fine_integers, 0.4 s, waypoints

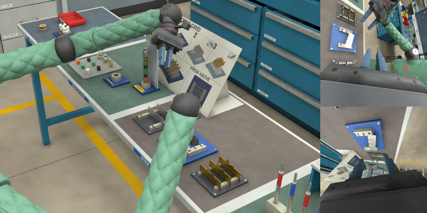R 767 -317 148, 28 57 -77, -94 -1 -34, 56. L 822 -107 275, -49 -68 -55, -83 16 54, 16. Camera 108 -1406 1026, 40 75 -53, 88 -47 0
76673,-31679,14811,-18436,16423,2435,5636,82200,-10706,27483,15786,-14692,1413,1600

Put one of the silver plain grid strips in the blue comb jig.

80688,-28524,7183,-16814,20090,5282,5636,82193,-10733,27484,15782,-14689,1411,1600
